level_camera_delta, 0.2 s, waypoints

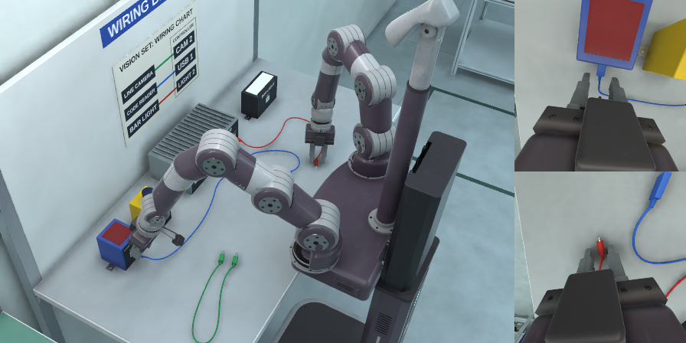R 235 1476 1531, -1 98 -18, -100 1 9, 28. L -296 1409 1087, -28 95 15, 49 0 87, 38. Base. Camera 2312, 1 71 70, 100 -2 0

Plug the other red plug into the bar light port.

R500505499500500500501 L500500500501500500500 B501500500
